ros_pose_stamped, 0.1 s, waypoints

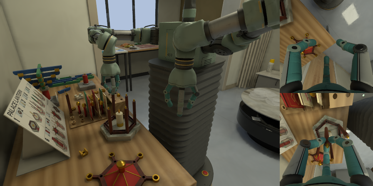R 444 -119 206, 0 -1 -100, -68 73 0, 9, tips 0 -10 145, 12 7 146, -12 7 145. L 368 244 240, 0 0 -100, -92 39 0, 62, tips 0 39 147, 33 -20 147, -34 -19 147. Base. Camera 799 553 532, -57 -71 -41, -78 63 -2
right_pose: {position: {x: 0.4438, y: -0.1186, z: 0.2064}, orientation: {x: 0.365, y: -0.931, z: 0.003, w: 0.001}}
right_gripper: {position: 0.0087}
right_thumb: {thumb_x: 0.0000, thumb_y: -0.0100, thumb_z: 0.1450}
right_index: {index_x: 0.0117, index_y: 0.0070, index_z: 0.1457}
right_middle: {middle_x: -0.0116, middle_y: 0.0068, middle_z: 0.1454}
left_pose: {position: {x: 0.3680, y: 0.2435, z: 0.2402}, orientation: {x: 0.553, y: -0.833, z: 0.001, w: 0.001}}
left_gripper: {position: 0.0618}
left_thumb: {thumb_x: 0.0000, thumb_y: 0.0386, thumb_z: 0.1468}
left_index: {index_x: 0.0334, index_y: -0.0199, index_z: 0.1466}
left_middle: {middle_x: -0.0341, middle_y: -0.0191, middle_z: 0.1466}
base: {forward: 0.0000, left: 0.0000, turn_left: 0.000}

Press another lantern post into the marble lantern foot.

right_pose: {position: {x: 0.4423, y: -0.1166, z: 0.1879}, orientation: {x: 0.370, y: -0.929, z: 0.001, w: -0.001}}
right_gripper: {position: 0.0290}
right_thumb: {thumb_x: 0.0000, thumb_y: 0.0169, thumb_z: 0.1258}
right_index: {index_x: -0.0219, index_y: -0.0131, index_z: 0.1150}
right_middle: {middle_x: 0.0223, middle_y: -0.0125, middle_z: 0.1147}
left_pose: {position: {x: 0.3676, y: 0.2432, z: 0.2403}, orientation: {x: 0.556, y: -0.831, z: 0.001, w: 0.000}}
left_gripper: {position: 0.0621}
left_thumb: {thumb_x: 0.0000, thumb_y: 0.0386, thumb_z: 0.1469}
left_index: {index_x: 0.0330, index_y: -0.0201, index_z: 0.1469}
left_middle: {middle_x: -0.0346, middle_y: -0.0187, middle_z: 0.1468}
